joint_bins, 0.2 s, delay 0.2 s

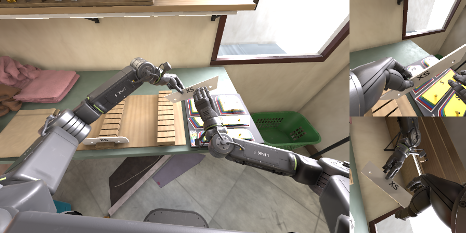R joints 45 43 -79 123 -51 -61 61, 532 -72 198, 94 -9 -33, 32 57 75, 62, tips 13 2 104, 18 77 106, 3 77 105, -11 78 102, -24 79 90. L joints 60 28 -55 86 -110 59 -126, 599 10 181, -22 -66 -72, -97 14 17, 0, tips 12 -34 105, 20 -45 106, 5 -46 105, -8 -36 47, -18 -35 43. Torso joints 717. Base. Head 4 51. Camera 130 5 582, 63 5 -78, 8 -100 0

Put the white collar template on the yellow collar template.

128 127 129 127 128 129 128 197 128 128 128 128 128 128 128 128 128 128 128 128 128 128 128 128 128 128 128 128 128 129 0 128 128 128 128 128 128 128 128 128 128 128 128 128 128 128 128 128 128 128 128 128
